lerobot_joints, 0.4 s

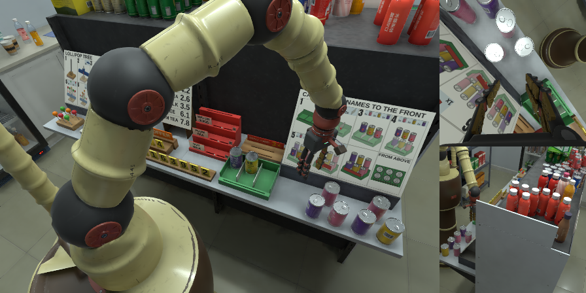R joints 12 34 28 79 1 38 -85, 655 -130 1010, 0 1 -100, -95 31 0, 64. Torso joints 412. Base. Camera 39 -335 1702, 48 54 -69, 70 -71 -6
{"j1.pos": 12.0, "j2.pos": 34.5, "j3.pos": 28.5, "j4.pos": 79.2, "j5.pos": 0.7, "j6.pos": 37.6, "j7.pos": -84.8, "grip.pos": 48, "t1.pos": 412.3, "forward.pos": 0.0, "left.pos": 0.0, "turn_left.pos": 0.0}

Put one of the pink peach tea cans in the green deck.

{"j1.pos": 17.9, "j2.pos": 39.8, "j3.pos": 26.0, "j4.pos": 72.8, "j5.pos": 0.2, "j6.pos": 40.9, "j7.pos": -90.3, "grip.pos": 48, "t1.pos": 412.3, "forward.pos": 0.0, "left.pos": 0.0, "turn_left.pos": 0.0}
